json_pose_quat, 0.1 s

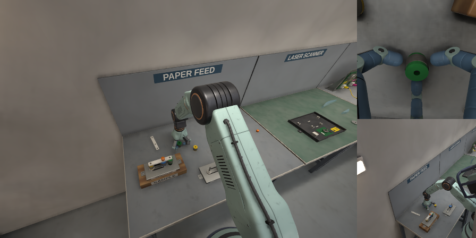R 555 38 872, 0 0 -100, 26 97 0, 43, tips 0 -29 132, 26 15 132, -25 15 133. Base. Camera 49 187 1571, 71 -20 -67, -27 -96 0
{"arm": {"position": [0.555, 0.038, 0.872], "rotation": [0.001, 0.131, 0.991, 0.001], "gripper": 0.043, "thumb": [0.000, -0.029, 0.132], "index": [0.026, 0.015, 0.132], "middle": [-0.025, 0.015, 0.133]}, "base": [0.000, 0.000, 0.000]}

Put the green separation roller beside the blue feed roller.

{"arm": {"position": [0.555, 0.038, 0.869], "rotation": [0.001, 0.132, 0.991, 0.001], "gripper": 0.024, "thumb": [0.000, -0.021, 0.128], "index": [0.013, 0.008, 0.126], "middle": [-0.012, 0.007, 0.126]}}
